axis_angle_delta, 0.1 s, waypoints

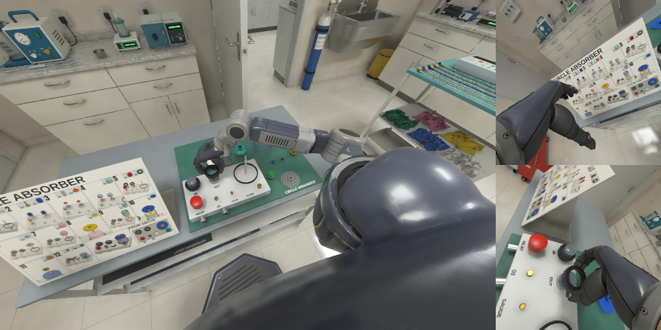R 466 -94 116, 0 0 -100, 55 84 0, 50, tips 16 13 124, 24 77 126, 7 78 125, -10 43 56, -22 42 51. L 319 370 309, 0 0 -100, -100 0 0, 96, tips 15 12 123, 21 -106 124, 4 -106 125, -13 -107 122, -28 -104 102. Base. Head -30 54. Camera 96 -36 629, 51 -30 -81, -50 -86 0

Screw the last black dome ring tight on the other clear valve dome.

right position: 0.2 0.1 -0.9; gripper: 3.6; thumb: 0.0 1.3 -0.1; index: -0.1 -0.6 0.0; middle: 0.0 -0.6 -0.1; ring: 0.0 -0.1 0.0; little: 0.0 0.0 0.0
left position: 0.0 0.1 0.0
base: 0.0 0.1 0.0
head: 0.3 0.0
